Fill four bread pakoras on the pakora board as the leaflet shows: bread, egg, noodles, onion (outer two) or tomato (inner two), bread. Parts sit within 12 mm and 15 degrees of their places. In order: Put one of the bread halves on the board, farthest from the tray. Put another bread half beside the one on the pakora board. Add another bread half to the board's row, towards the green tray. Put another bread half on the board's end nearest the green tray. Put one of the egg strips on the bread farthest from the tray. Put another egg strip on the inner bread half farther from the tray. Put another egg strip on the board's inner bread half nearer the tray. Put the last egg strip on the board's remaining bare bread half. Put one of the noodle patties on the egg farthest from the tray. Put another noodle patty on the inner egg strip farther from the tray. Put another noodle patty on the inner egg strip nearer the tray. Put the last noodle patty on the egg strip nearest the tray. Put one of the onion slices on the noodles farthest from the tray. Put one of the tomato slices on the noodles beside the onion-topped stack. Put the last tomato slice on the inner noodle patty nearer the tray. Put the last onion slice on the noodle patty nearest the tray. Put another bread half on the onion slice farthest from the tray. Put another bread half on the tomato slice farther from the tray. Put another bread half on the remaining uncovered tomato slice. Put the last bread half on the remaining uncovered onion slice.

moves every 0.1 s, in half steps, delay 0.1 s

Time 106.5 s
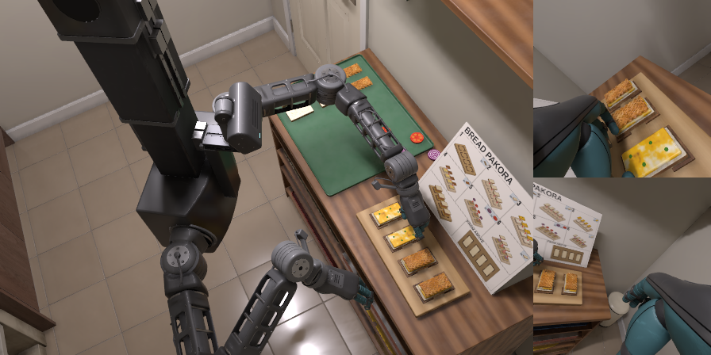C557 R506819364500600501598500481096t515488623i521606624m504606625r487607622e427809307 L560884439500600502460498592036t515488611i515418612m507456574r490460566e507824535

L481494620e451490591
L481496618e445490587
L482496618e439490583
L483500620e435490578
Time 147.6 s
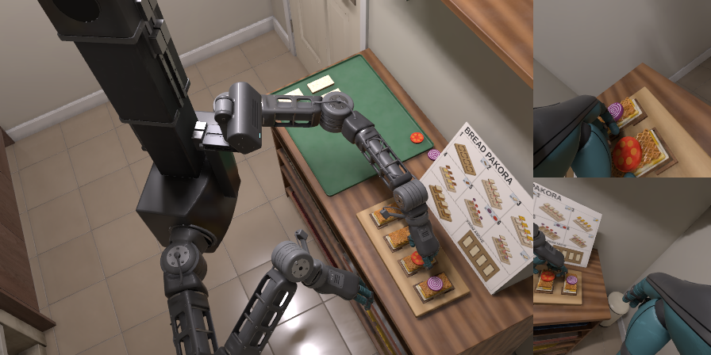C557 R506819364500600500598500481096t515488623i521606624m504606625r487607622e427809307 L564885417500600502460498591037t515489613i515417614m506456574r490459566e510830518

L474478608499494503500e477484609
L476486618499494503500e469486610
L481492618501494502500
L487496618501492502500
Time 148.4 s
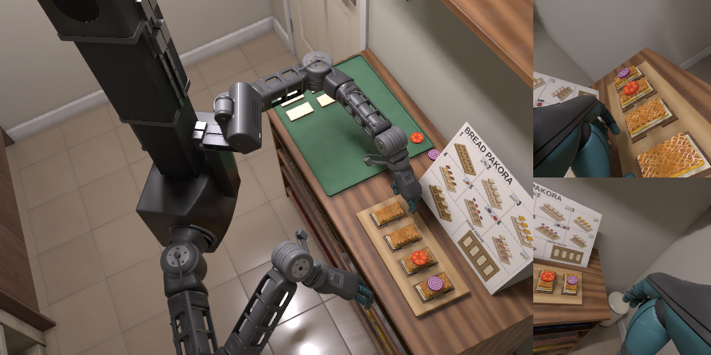C557 R506819364500600501598500481096t515488623i521606624m504606625r487607622e427809307 L558880463499600502451498587037t515489613i515417615m506456574r490459566e493826558

L515506618501492502500e449486558
L522506616501492502500e454490547
L529508615500494500500e459492539
L533512616500494500500
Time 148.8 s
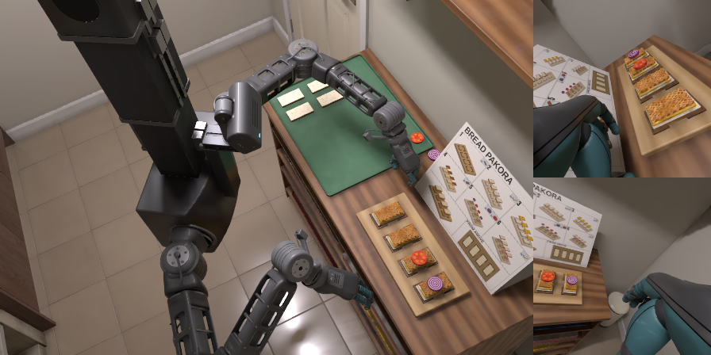C557 R506819364500600501598500481096t515488623i521606624m504606625r487607622e427809307 L561881487499600502446498584037t515489613i515417615m506456574r490459566e484824568

L537514614500492500500
L542518610500492500500
L547520606502492499500
L550526603502494499500
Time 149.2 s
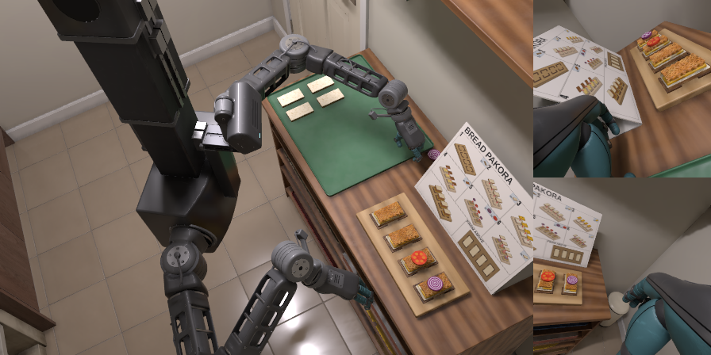C557 R506819364500600501598500481096t515488623i521606624m504606625r487607622e427809307 L568883507499600501443498582037t515489613i515417615m506456574r490459566e480824572

L550532599500494500500
L544542584500494500500
L537544563
L522540536e516510485
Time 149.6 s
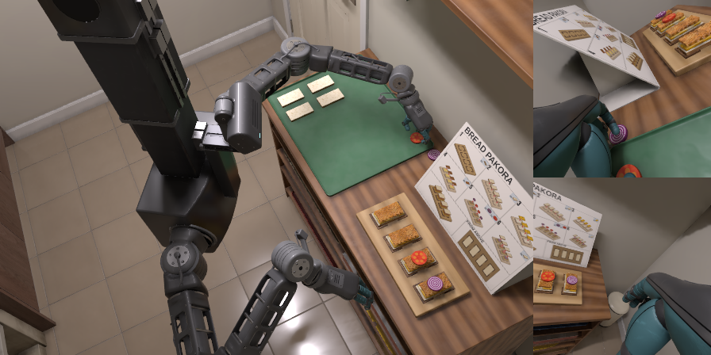C557 R506819364500600501598500481096t515488623i521606624m504606625r487607622e427809307 L578890527499600501439498579037t515489613i515417615m506456574r490459566e481827570

L510532515
L503518503
hold
hold
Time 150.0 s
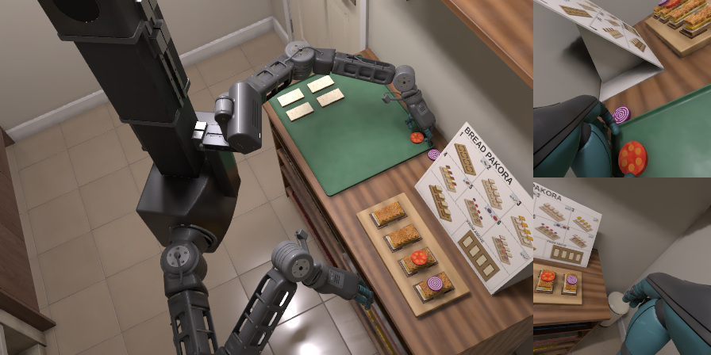C557 R506819364500600500598500481096t515488623i521606624m504606625r487607622e427809307 L581896532499600502439498579037t515489613i515417615m506456574r490459566e483829568

hold
hold
L498514501
L497526503t500497496i500504493
L496532501t501495494
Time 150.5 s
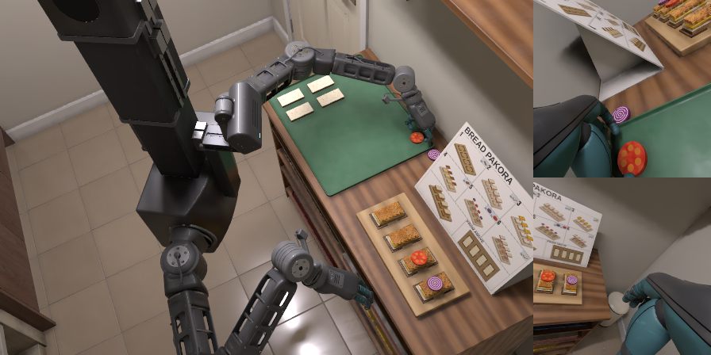C557 R506819364500600500598500481096t515488623i521606624m504606625r487607622e427809307 L581897532499600502439498579037t515489613i515417615m506456574r490459566e483829568

L500524500t501495494i501504494
L502518499i501504498
L500512500t500497499i500502500
L500506500t500497499i500503499m500500499
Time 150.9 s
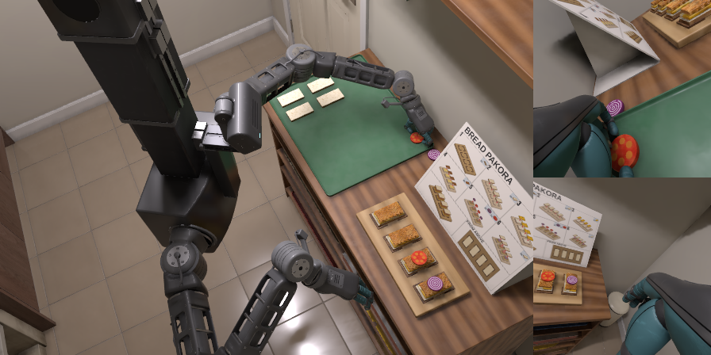C557 R506819364500600500598500481096t515488623i521606624m504606625r487607622e427809307 L580903532499600502439498579029t516483607i516423608m506456574r490459566e483831567

Li500502500m500500501
Lm500501500
L500500500t500497499i500504499m500500498r500500498
Lt500497500m500500497r500500497
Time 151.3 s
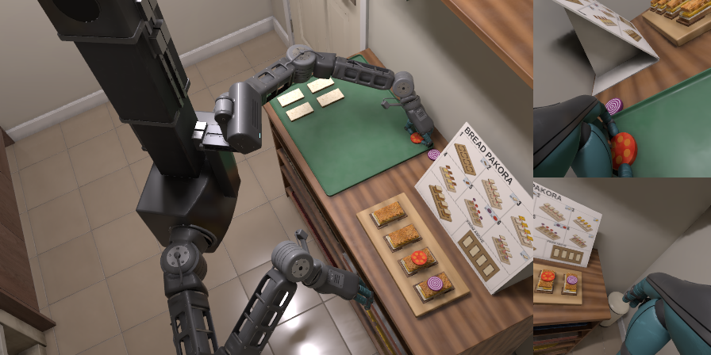C557 R506819364500600500598500481096t515488623i521606624m504606625r487607622e427809307 L580903532499600502439498579026t516481606i516425608m506457574r490459566e483831567

L500494500t500497500i500505499m500500497
L500482500i501504499m500500497r500500497
L495464493t501496499m500500497r500500497
L487446482m500500497
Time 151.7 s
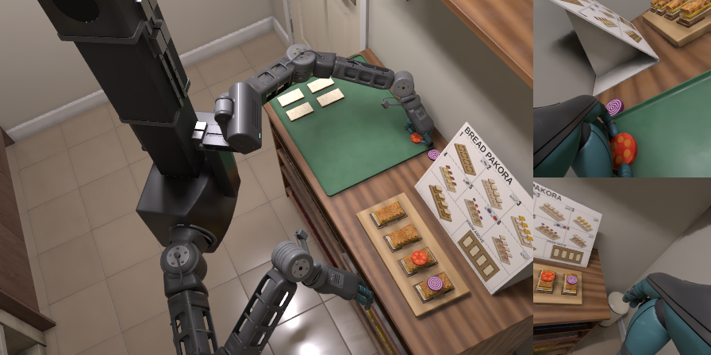C557 R506819364500600500598500481096t515488623i521606624m504606625r487607622e427809307 L580902532499600502439498579024t516481607i516426607m506457570r490459562e483831567

L474440460501502502500m500500497r500499497
L461444436501506502500
L453454415500508500500m500499498e485474516
L449464406498508501500
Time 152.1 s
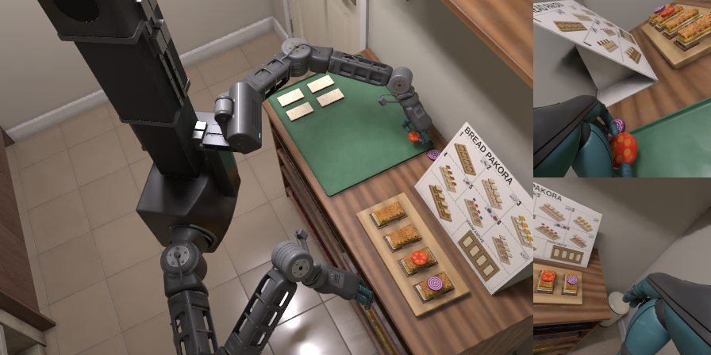C557 R506819364500600501598500481096t515488623i521606624m504606625r487607622e427809307 L575891524498600502440497580024t517480606i517426607m506456567r490458558e480827571

L452472401498508501500
L456480399500508500500i500503500
L460484395500510500500t500498500m500500501r500500501
L462488394499510503500t500499500i500502500m500501502r500500502
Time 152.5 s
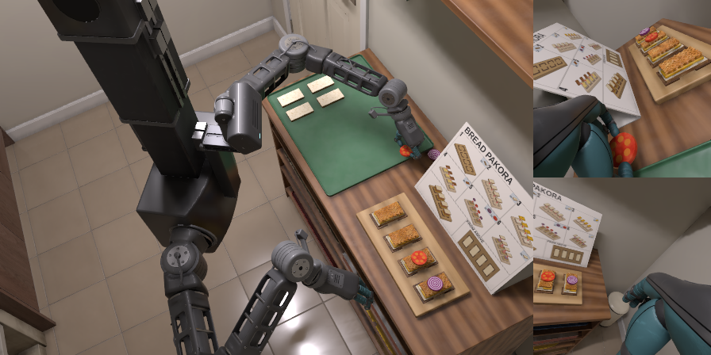C557 R506819364500600500598500481096t515488623i521606624m504606625r487607622e427810307 L565884502499600502445498584024t517480606i517427607m506455565r490458558e481824571

L468490392498510501500m500501503r500501503
L472492393500508500500i500501500m500501503r500501503
L478496391500508500500m500500503r500501503e544502458
L480498390500508500500m500500503
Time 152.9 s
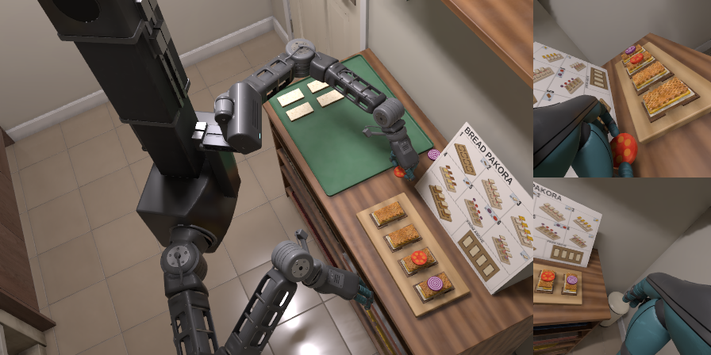C557 R506819364500600500598500481096t515488623i521606624m504606625r487607622e427810307 L559883480499600502451497587023t517480607i517426608m506457569r490459562e488826564

L486502390500508500500t500500499r500500502
L488506389500508500500m500500502
L493508391500508500500
L497510396500508500500t500499500e545508427
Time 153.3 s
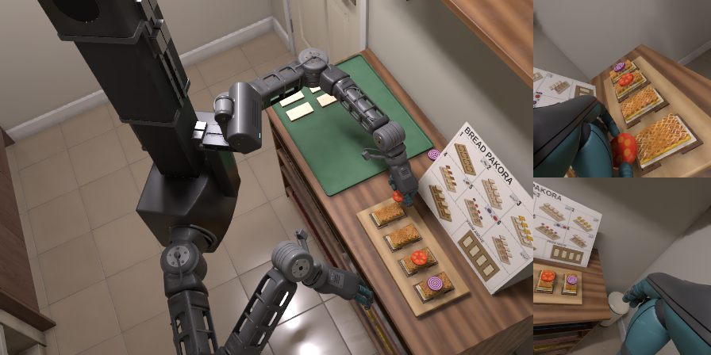C557 R506819364500600500598500481096t515488623i521606624m504606625r487607622e427809307 L556883458499600502456497590024t517480606i516426608m506457572r490459564e498828551

L501514406498508501500t499498500i500502499m500500499r500500499
L501516418497506499500m500500498
L502522437499504498500t500498500r500500498
L502526454
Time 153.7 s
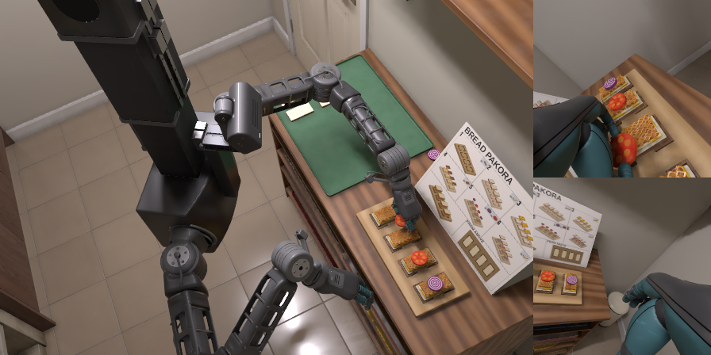C557 R506819364500600500598500481096t515488623i521606624m504606625r487607622e427809307 L556886439499600502460498592023t516480606i516427607m506457571r490459563e504830538

L503526473t500499500
L502522489i500501500r500500501
L499514498m500500501
hold
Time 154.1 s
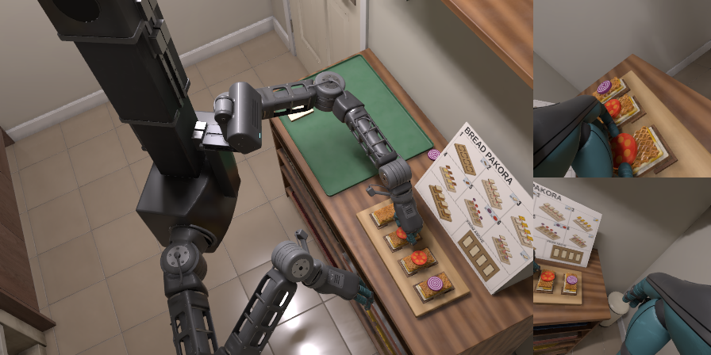C557 R506819364500600500598500481096t515488623i521606624m504606625r487607622e427809307 L556891434499600502461498592024t516480607i516427607m506457570r490459562e505832535

Lm500500502r500500501
hold
Lr500500501
Lt500500499i500501500
Lt500500499i500501500
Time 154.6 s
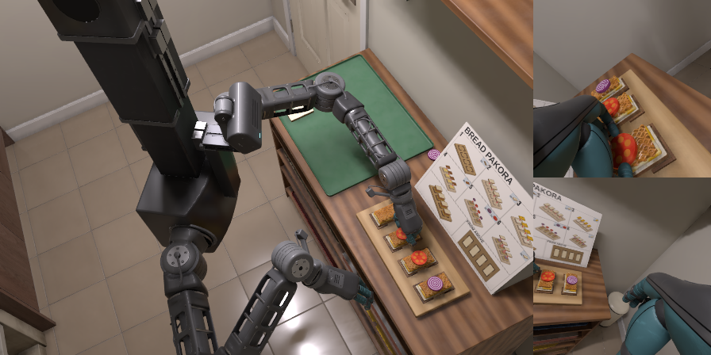C557 R506819364500600500598500481096t515488623i521606624m504606625r487607622e427809307 L556891434499600502460498592024t516480607i516426608m506457572r490459564e505833535

Lt500501500i500499500r500500499
Lt500503501i500497500
Lt498505502i499495501
Lt499508506i499492506m500500501r500500501
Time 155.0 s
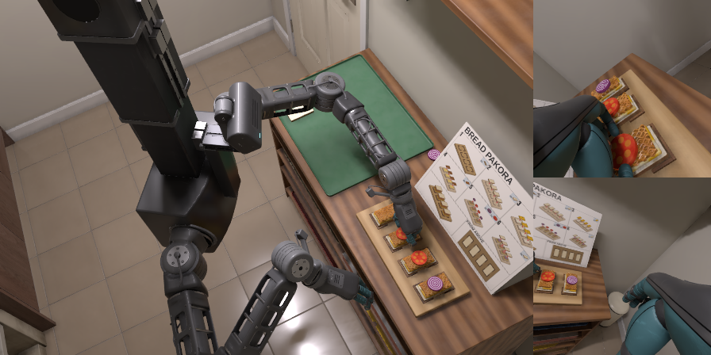C557 R506819364500600500598500481096t515488623i521606624m504606625r487607622e427809307 L556891434499600502460498592027t516482607i516424608m506457572r490459563e505833535

Li499494506r500500502
Lm500500501r500500502
Lm500500501r500500502
L500496500t500500501
L500492500
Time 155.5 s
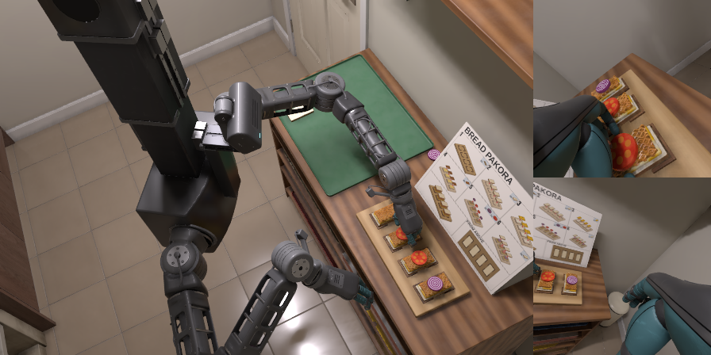C557 R506819364500600500598500481096t515488623i521606624m504606625r487607622e427809307 L556891434499600502460498592037t515490613i515417614m506457574r490460566e505833535

L500482500
L500474504
L491464522500496500500
L481462546500490500500t500499499i500501499e483476551
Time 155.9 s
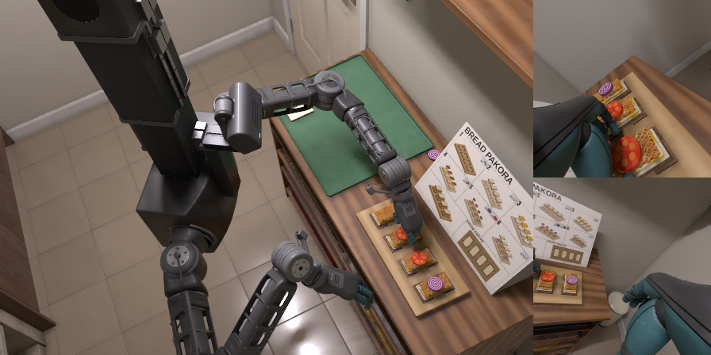C557 R506819364500600500598500481096t515488623i521606624m504606625r487607622e427809307 L556887435499600502460498592037t515489613i515417614m506457574r490459566e505831535

L471468577500482500500e469474576
L466478598501474502500e455478590
L468486608501470502500e444482594
L474490608501468502500e440484585
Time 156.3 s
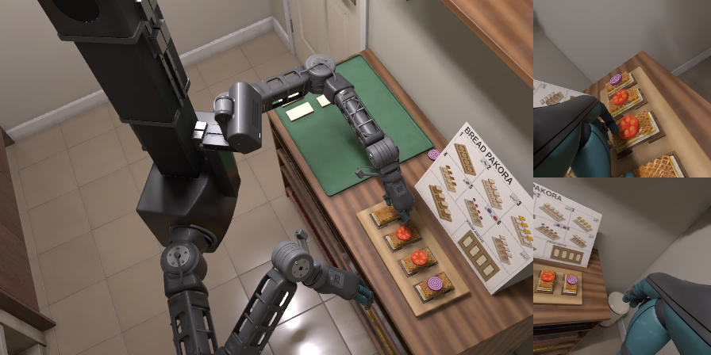C557 R506819364500600501598500481096t515488623i521606624m504606625r487607622e427809307 L550881451499600502447498585036t515488612i515418613m506457574r490459566e499827549

L488494609500466500500e434486580
L499496610500464500500e436484569
L511500609501464502500
L523502607501462502500
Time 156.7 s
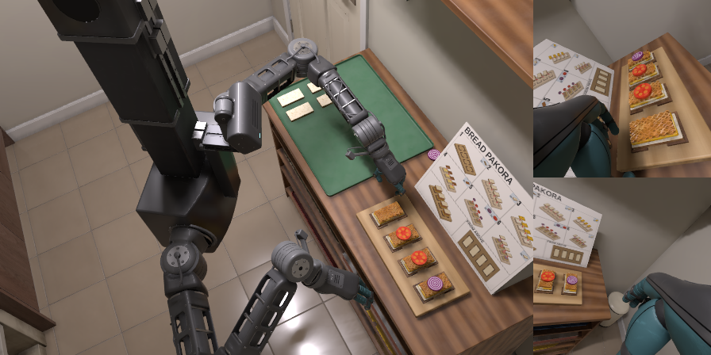C557 R506819364500600501598500481096t515488623i521606624m504606625r487607622e427809307 L548880473499600502428498570036t515488612i515418613m506457574r490459566e486824566

L538506601500462500500
L551508594500462500500
L567512586500462500500
L579514579500462500500
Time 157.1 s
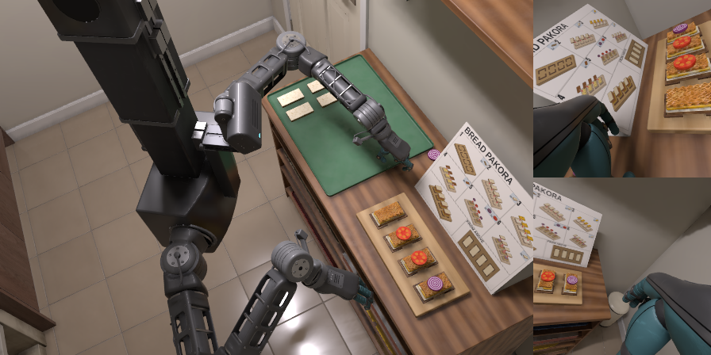C557 R506819364500600501598500481096t515488623i521606624m504606625r487607622e427810307 L556881494498600501413498548036t515488612i515418613m506457574r490459566e477822573

L586520570500464500500
L592522562500466500500e533504475
L596528549500468500500
L595534541501472497500
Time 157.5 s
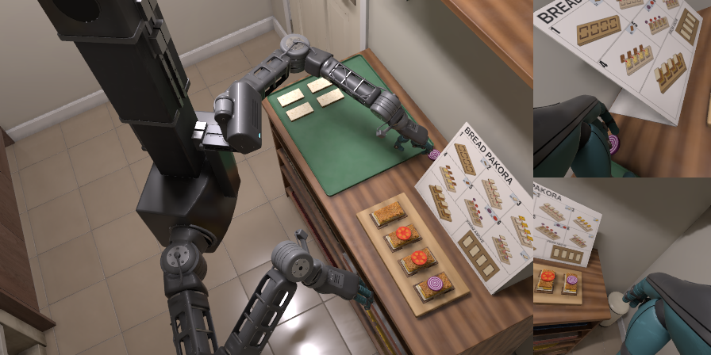C557 R506819364500600500598500481096t515488623i521606624m504606625r487607622e427809307 L576886509497600500403497523036t515488612i515418613m506457574r490459566e483823569

L578544531502480499500
L557546521502488499500
L533540509
L514530503
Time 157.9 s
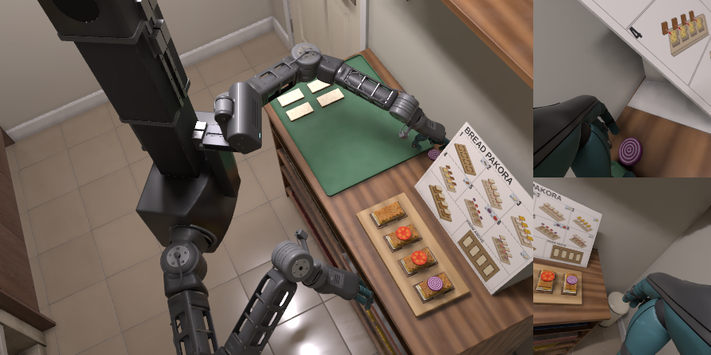C557 R506819364500600500598500481096t515488623i521606624m504606625r487607622e427809307 L589895514497600500401497512036t515488612i515418613m506457574r490459566e489828562

L502516499499500498500
hold
L500500500
hold
